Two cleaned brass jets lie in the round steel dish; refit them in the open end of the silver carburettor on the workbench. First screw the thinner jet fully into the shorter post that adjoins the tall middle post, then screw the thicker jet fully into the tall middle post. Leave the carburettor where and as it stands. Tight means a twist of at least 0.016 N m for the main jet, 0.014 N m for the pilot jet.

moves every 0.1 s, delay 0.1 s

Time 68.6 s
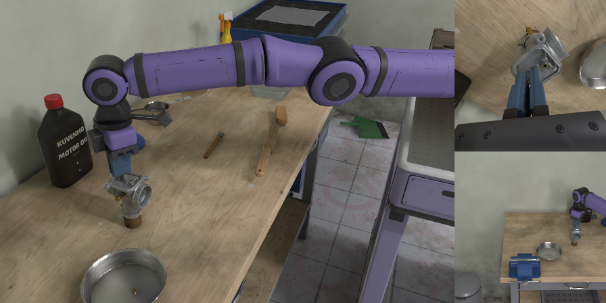C533 R447621415497600499549501413004e551571431

hold
hold
hold
R502498500500500500510
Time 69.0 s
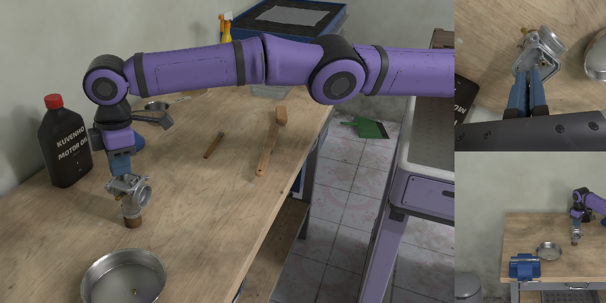C533 R447621415497600499545500410004e551571431

hold
hold
hold
R501497501500496501500
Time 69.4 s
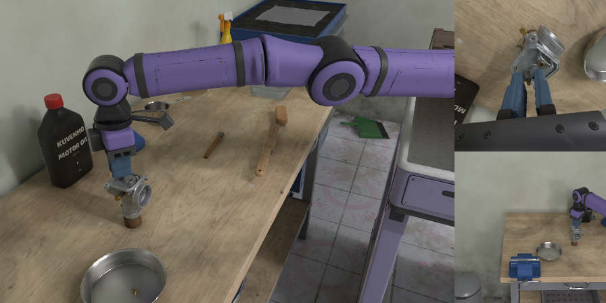C533 R447621415497600499545500411014e551572431

R501497501501490501500
R502496500501481501500
R502498500501470500500
R502497501501461500500
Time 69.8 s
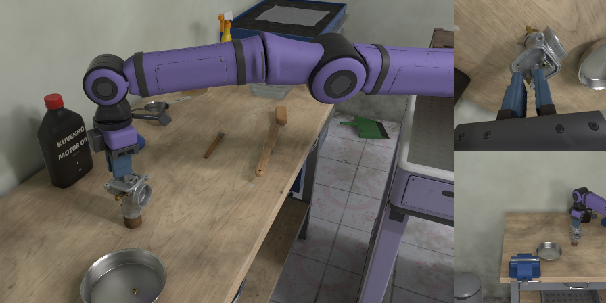C533 R446620415497600499568502427014e551572431

R502500502501455500500
R502497501501451501500
R502498501502451501500
R502498500502451501500
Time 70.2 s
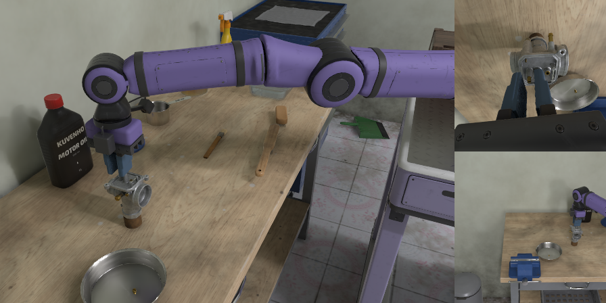C533 R446620415497600500600503498014e551573432

R502498501502451501500
R502498501501451501500
R502498501501449501500
R502498500502450501500
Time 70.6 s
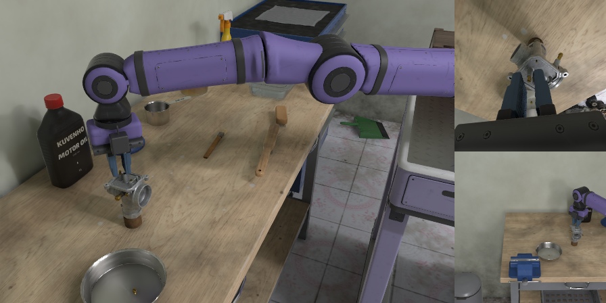C533 R446620415497600499574503567014e551571432

R503498499502450500500
R504499500502451500500
R505499501501450501500
R505496502501450501500
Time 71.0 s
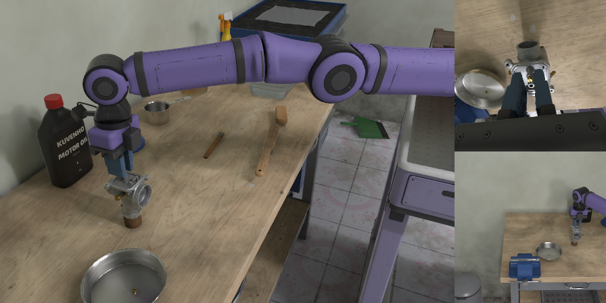C533 R447620415497600499510501600014e552567432

R505498503502450500500
R504500505502450500500
R503498506501449501500
R502497507501451501500
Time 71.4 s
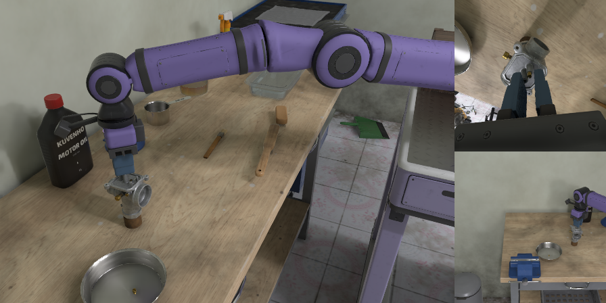C533 R448620417498600499446499584014e552563434

R501498506501451500500
R499499505502453500500
R497500504501457501500
R498499503500466501500
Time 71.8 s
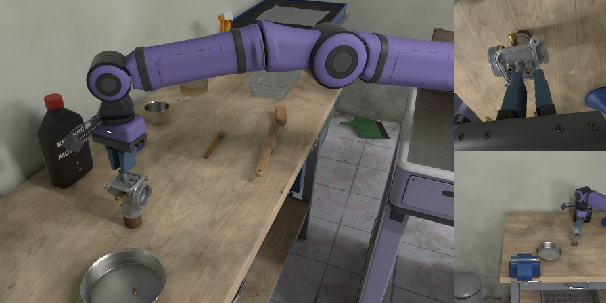C533 R447620418498600499405498530014e551567435

R499500503501476501500
R500499501501486500500
R501501500500494500500
R502502500
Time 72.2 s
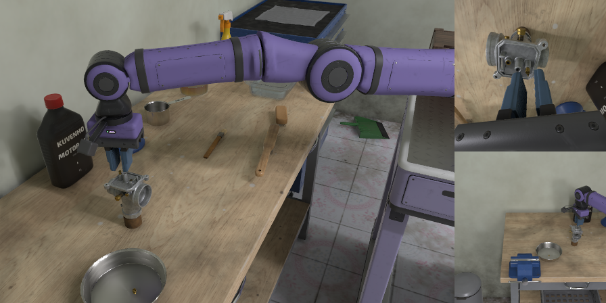C533 R446621419498600500400498506014e551573435

hold
hold
R502499501
hold
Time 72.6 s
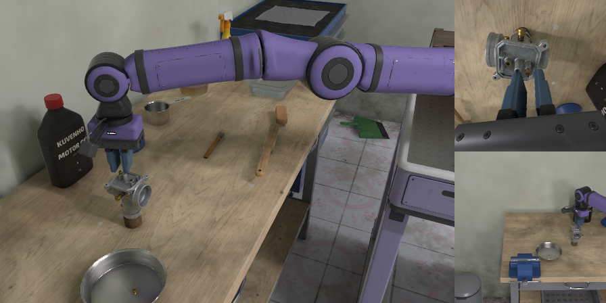C533 R446621419498600499400498506014e551571435

hold
hold
R502498500
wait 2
R501497501
hold
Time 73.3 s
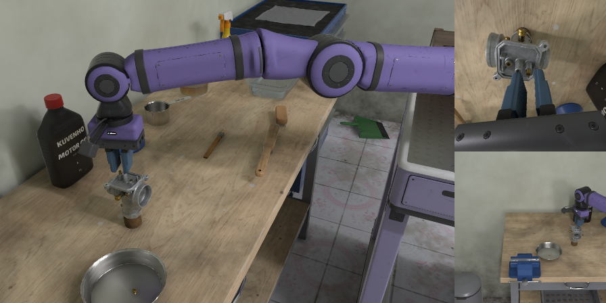C533 R446621419498600499400498506014e551572435

hold
R503498501500500500492
hold
hold
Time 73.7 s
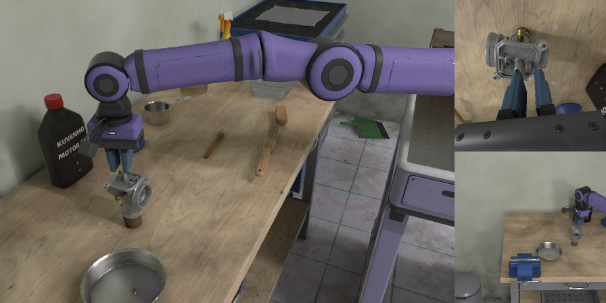C533 R447621419498600499400498506005e551571435

R501498500500500500497
hold
hold
R502498501500500500508
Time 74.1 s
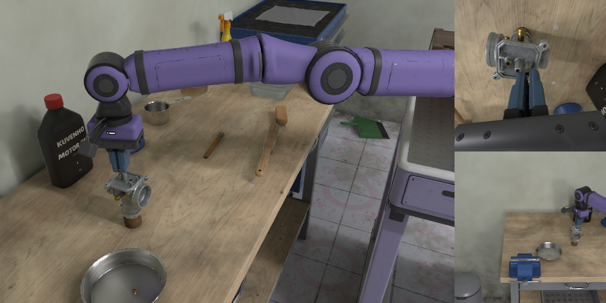C533 R446621419498600500400498506004e550574435

hold
hold
hold
hold
hold
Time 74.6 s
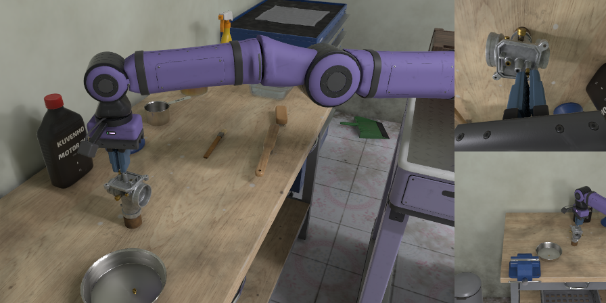C533 R446621419498600500400498506004e550575435

R503498500500507500500
R504498500500516499500
R506498500500525499500
R506498499499532499500
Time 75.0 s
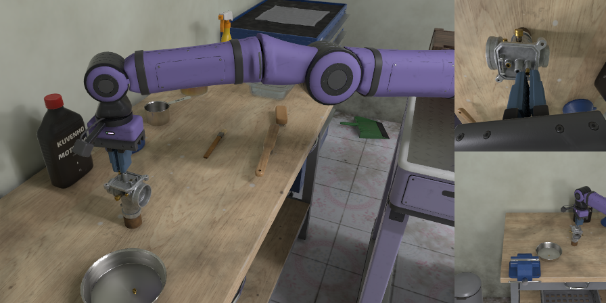C533 R448621419500600500406500534004e551572435

R507498498499536499500
R506498497500537499500
R506498497500536500500
R505499497500537500500
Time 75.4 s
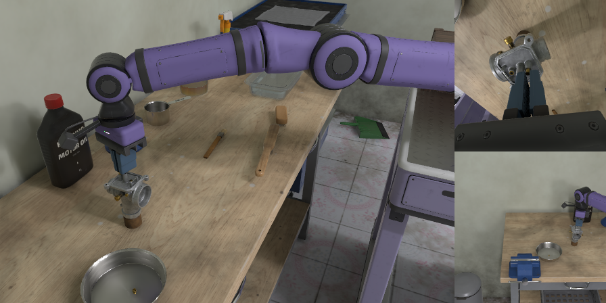C533 R449621418500600500438500578004e552564435

R504498496499536500500
R503498496500536500500
R503498496500537499500
R503498496500537500500
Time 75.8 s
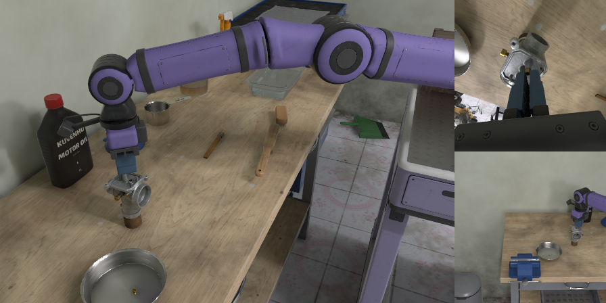C533 R450621416500600500488500599004e553563433

R502498496499537500500
R501498495499537500500
R500498496500536500500
R500498496500536500500
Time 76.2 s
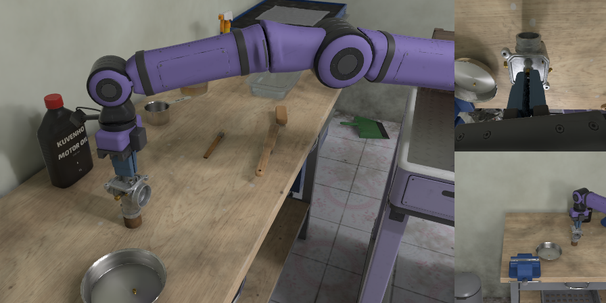C533 R450621414500600500536500593004e553564431

R499498497499536500500
R499498497499535500500
R500498498500528500500
R500498499500520500500
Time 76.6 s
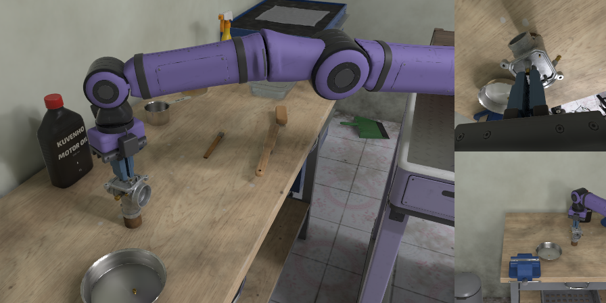C533 R449621412500600500579500562004e552570430

R501498500500511500500
hold
R502498500
hold
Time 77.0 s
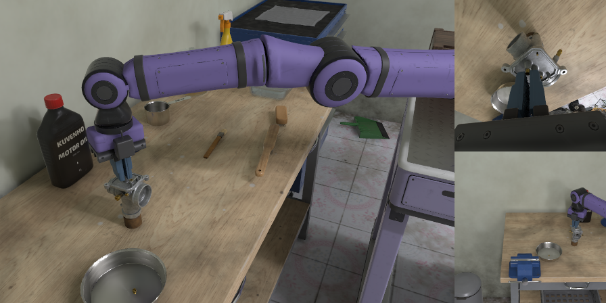C533 R448621412500600500582500557004e551573430

hold
R502498501500500500510
hold
R502498501500498500500
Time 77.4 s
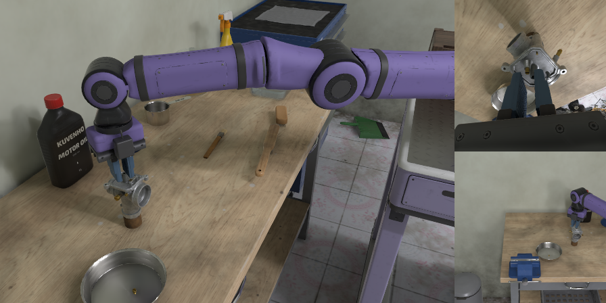C533 R448621412500600500582500557014e551574430

R503498501500491500500
R504497502500482500500
R504496503500469500500
R505497505500458501500
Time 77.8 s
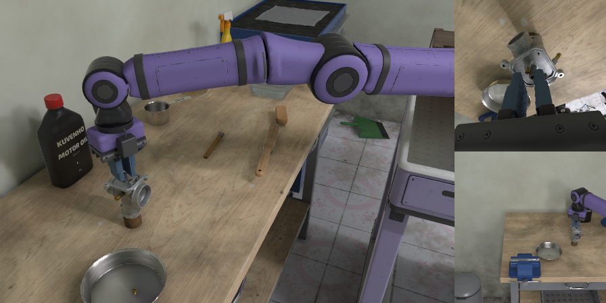C533 R449620413500600500564500577014e552569430

R505499507500453501500
R504496507500453501500
R502499507500451500500
R501498506500451500500
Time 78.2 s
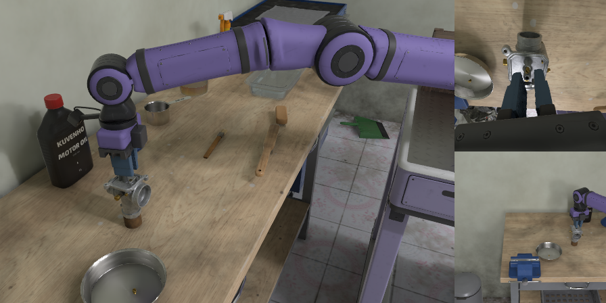C533 R450620416500600500497500600014e553562432

R500499506500453501500
R499498506500453501500
R498498506501452500500
R498499505501452501500
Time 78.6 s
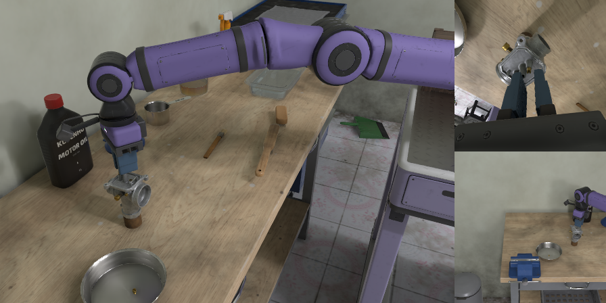C533 R448621418500600500426500567014e552566434

R497499504500452501500
R497498504500454501500
R497501502500463502500
R499499501500475502500
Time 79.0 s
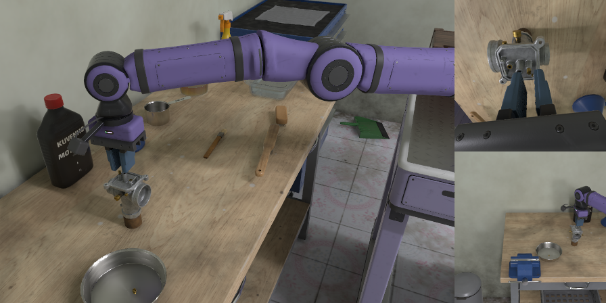C533 R447621419498600499401499513014e551572435

R501499501500487501500
hold
hold
hold
R501498501500500500492
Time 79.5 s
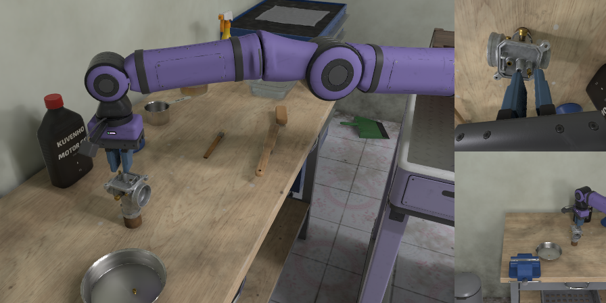C533 R446621419498600499400498506014e551572435

hold
R501499500
Re500497500
Re501493501
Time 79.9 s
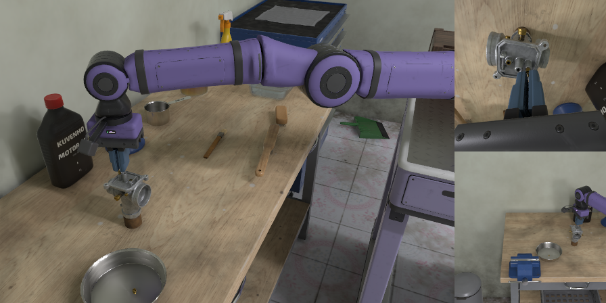C533 R446621419498600499400498506003e550577435

Re501491501
Re501491501
Re501491502
Re501491502
Re501491502
Re501491502
Re501491502
Re501491502
R502498501
R502497501e500495500
R502496500500500501511e501490501
hold
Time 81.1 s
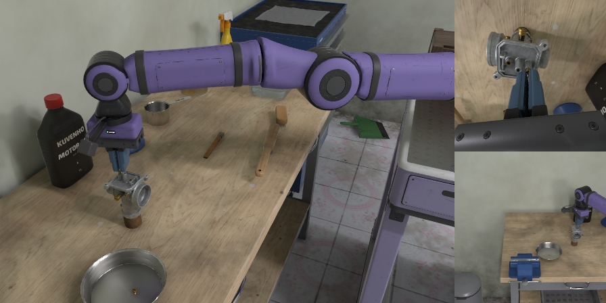C533 R446621419498600499400498506003e550575435

hold
hold
hold
R502499501
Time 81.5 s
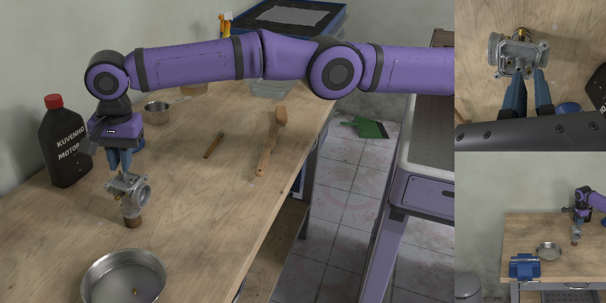C533 R446620419498600499400498506014e551572435

R501500501
R501500501
R502501500
hold
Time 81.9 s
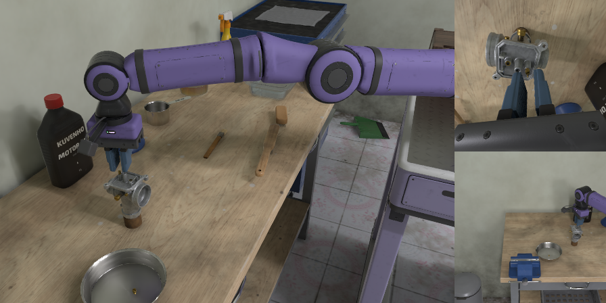C533 R446621419498600499400498506014e551573435

hold
hold
R502499501
hold
hold
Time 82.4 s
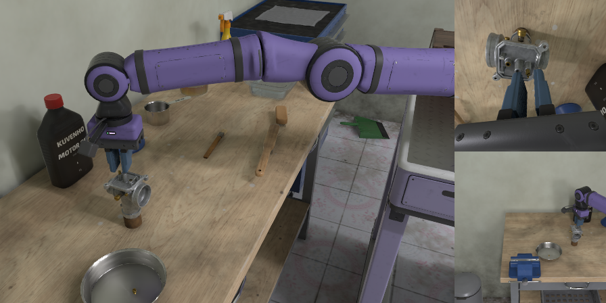C533 R446621419498600499400498506014e551572435

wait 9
R502498501
hold
hold
hold
hold
hold
R502497501
hold
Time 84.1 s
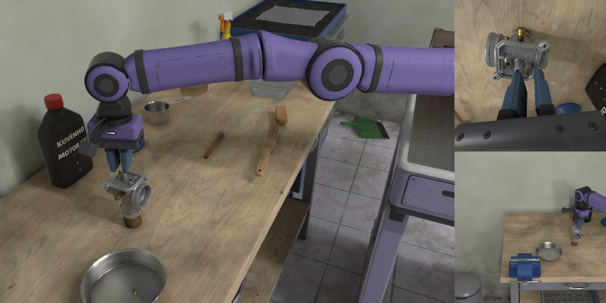C533 R446621419498600499400498506014e551572435

hold
hold
R502499500500500500493
hold
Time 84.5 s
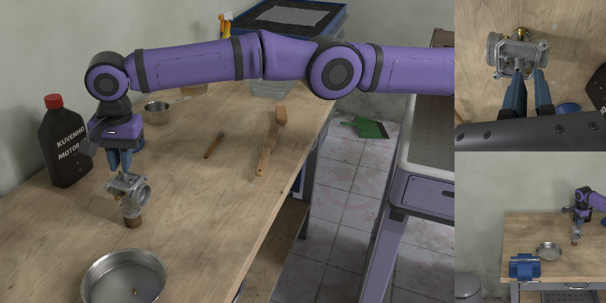C533 R446621419498600499400498506005e551572435

hold
R502498501500500500497
hold
hold
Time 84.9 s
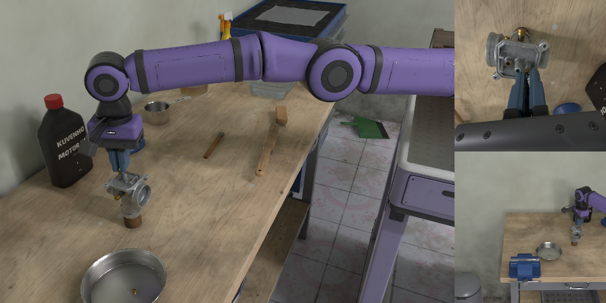C533 R446621419498600499400498506004e551573435

R502498501500500500508
hold
hold
hold
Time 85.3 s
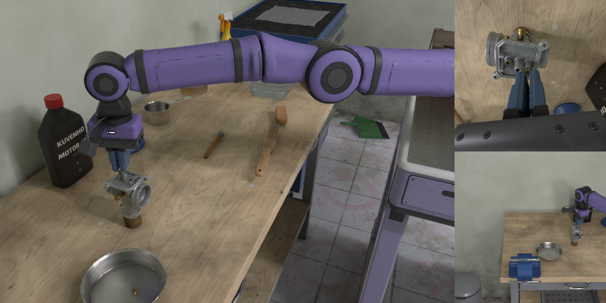C533 R446621419498600499400498506005e550573435

hold
R503499500500507500500
R504499500500516499500
R505499500500526498500
R506499499500534498500
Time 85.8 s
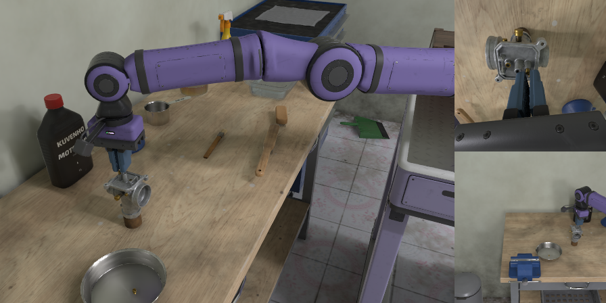C533 R447621419500600500406500535005e551573435

R506499498500537499500
R506499497500538500500
R506499496499538500500
R505499496499537500500
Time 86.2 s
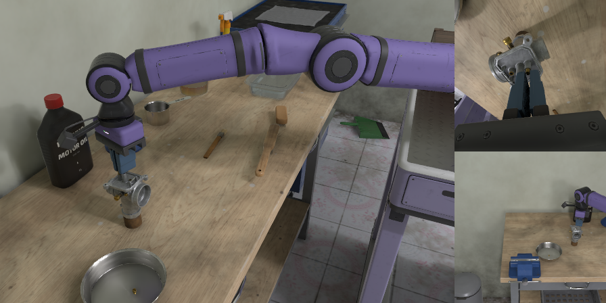C533 R449621418500600500440500580005e552565434

R504499496500537500500
R504499496500538499500
R503499496499537499500
R502500496499538500500
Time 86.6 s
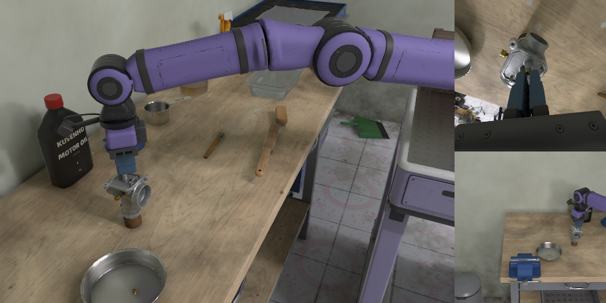C533 R450621416500600500485500599005e553563433

R502500495500538500500
R501500495500538500500
R500500496500538500500
R499500496500537499500
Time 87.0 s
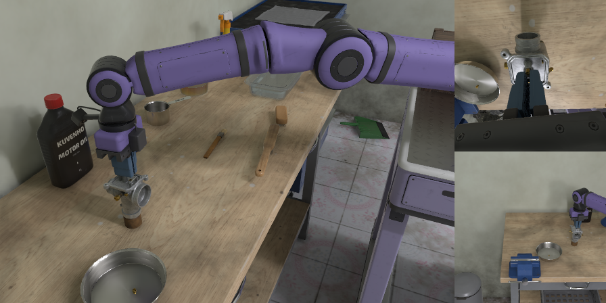C533 R449621414500600500547500588004e553565430

R499500496499537499500
R499500497499538500500
R498499498499537501500
R498499498499536502500
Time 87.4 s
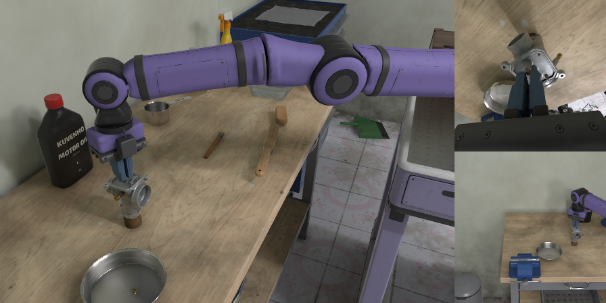C533 R448621412499600500587501549004e551574430

R498499499499529502500
R499498499499520502500
R500498500499511501500
hold
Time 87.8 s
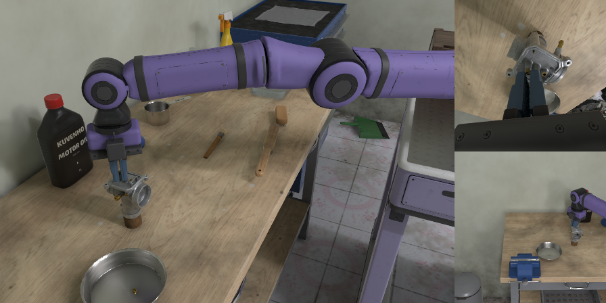C533 R447621412497600499597503525004e551572430

hold
hold
R501498501500500500510
Re499504500
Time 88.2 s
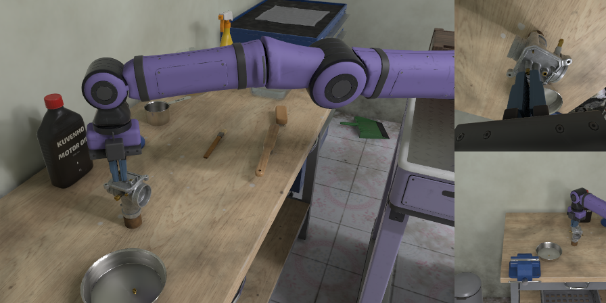C533 R447621412497600499597503525006e551575430

Re501495499
Re501489498
R503498501500495500500e501489498
R504498501501487500500
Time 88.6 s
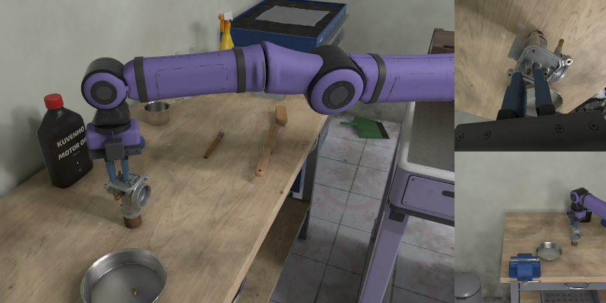C533 R447621412497600499595503530014e551574430

R505497502501475499500
R506497503501463498500
R506497505501456499500
R506497505500452500500
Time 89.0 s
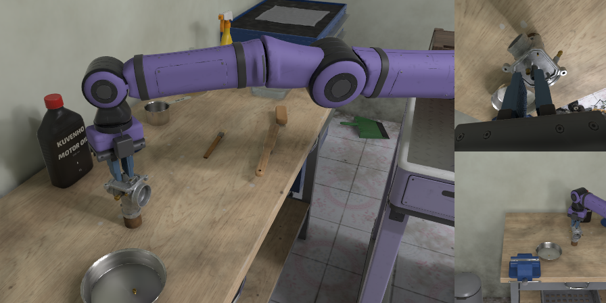C533 R449621413500600500564500577014e552570430

R506497505500452500500
R504498506501452500500
R503498507500452501500
R502498508500453501500
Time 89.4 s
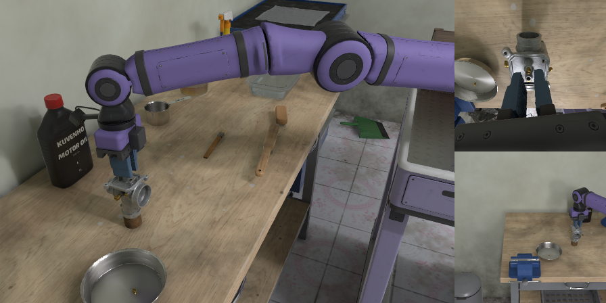C533 R450621415500600500506500600014e553563431

R501497507500453500500
R499498505500452500500
R499498506500452501500
R498498506500453501500
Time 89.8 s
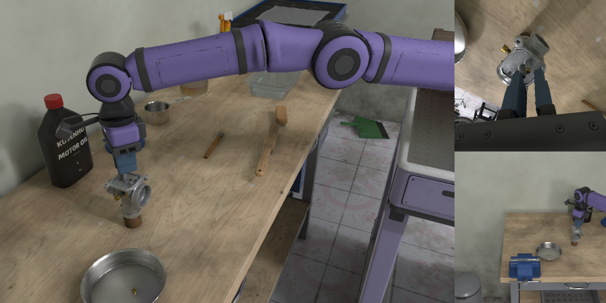C533 R449620418500600499432500573014e552565434

R497498505501453501500
R496500504501452502500
R497499502500458503500
R498499502500469503500
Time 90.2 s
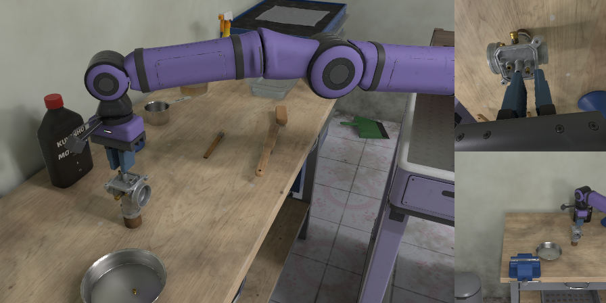C533 R446621419498600499401498517014e551570435

R500499501500482502500
R501500501
R501500501
R502500500500500500500
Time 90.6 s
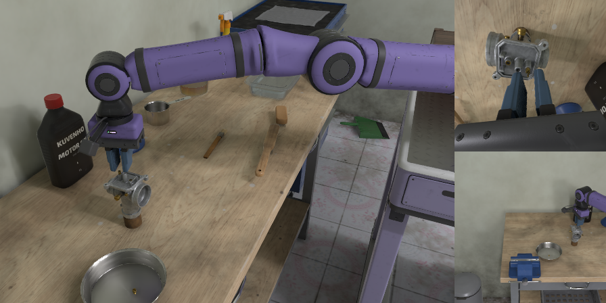C533 R446621419497600499400497506014e551569435

R502500500
hold
hold
R502499501
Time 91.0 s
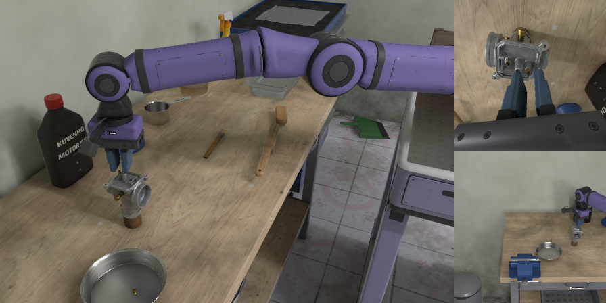C533 R446621419497600499400497506014e551570435

R502499501500500500486
hold
hold
hold
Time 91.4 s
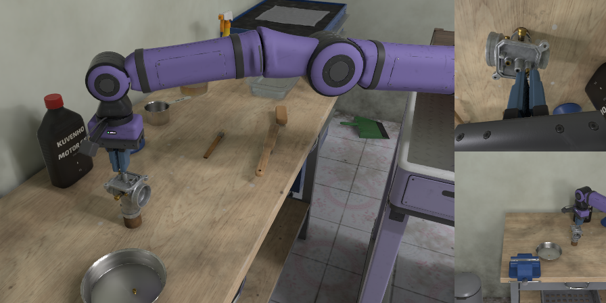C533 R446621419497600499400497506004e551570435

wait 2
R503499500500507499500
R504499500500515498500
R505499500500523498500
R505499499500529498500
